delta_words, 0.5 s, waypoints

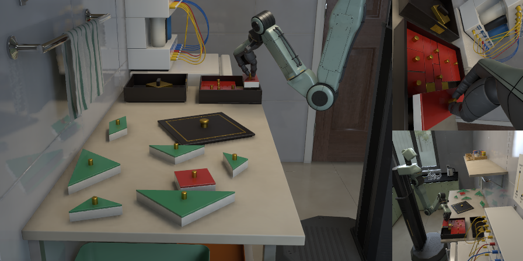R 220 420 1839, 31 91 27, -66 0 75, 1, tips 20 40 148, 22 67 150, 8 55 76, -13 52 68. Base. Camera 1332, 0 34 94, 100 0 0

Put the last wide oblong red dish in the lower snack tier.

R right 6 down 28 near 5 tipaway 2 cw 1 tipleft 1 close 1t501509498i501491497m500499500r500499501
